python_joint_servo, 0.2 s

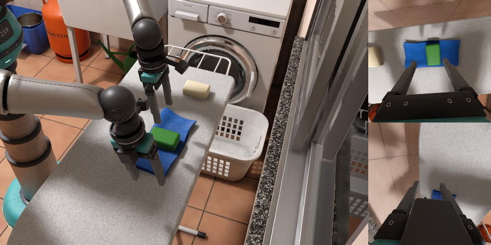R joints 99 31 -113 59 -75 67 -64, 578 -205 1010, 20 7 -98, -98 3 -20, 56. L joints 96 14 -104 70 92 -74 -125, 526 23 1005, 17 -1 -99, -2 -100 1, 71. Torso joints 305. Camera 798 -654 1685, -21 68 -71, 94 33 3
right.servo_j([1.734, 0.545, -1.974, 1.037, -1.305, 1.161, -1.110])
right.gripper.move(0.056)
left.servo_j([1.676, 0.251, -1.817, 1.222, 1.608, -1.290, -2.188])
left.gripper.move(0.071)
torso.move(0.305)

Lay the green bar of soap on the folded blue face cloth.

left.servo_j([1.748, 0.379, -1.816, 1.420, 1.618, -1.327, -2.129])
